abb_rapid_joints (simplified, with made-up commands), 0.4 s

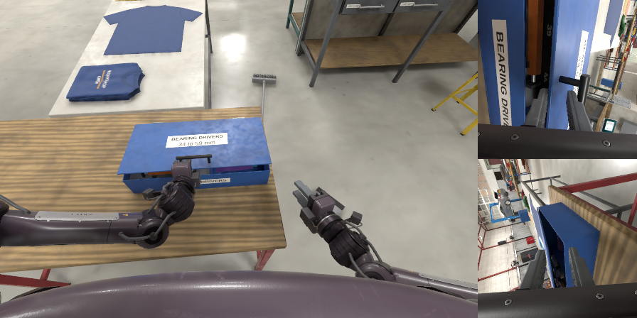R joints 4 67 -75 118 45 -10 -43, 416 -180 150, 88 35 -33, -34 -3 -94, 30. L joints 47 48 -108 112 52 -61 -31, 500 162 146, 84 7 -53, 53 4 85, 24. Torso joints 910. Base. Head 0 56. Camera 125 0 749, 56 0 -83, 0 -100 0
T_ROB_R: MoveAbsJ [3.7,66.7,-74.6,117.8,44.9,-10.1,-42.9], v10, fine, tool0;
T_ROB_R: g_MoveTo 30.2;
T_ROB_L: MoveAbsJ [47.5,48.3,-107.5,111.5,51.7,-61.1,-31.2], v10, fine, tool0;
T_ROB_L: g_MoveTo 24.5;
Set_torso [909.9];
Set_base [0.0,0.0,0.0];
Set_head [-0.1,56.1];

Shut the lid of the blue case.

T_ROB_L: MoveAbsJ [46.4,47.2,-108.5,109.7,53.5,-59.9,-31.5], v40, fine, tool0;
T_ROB_L: g_MoveTo 24.0;
Set_base [0.0,0.1,0.0];
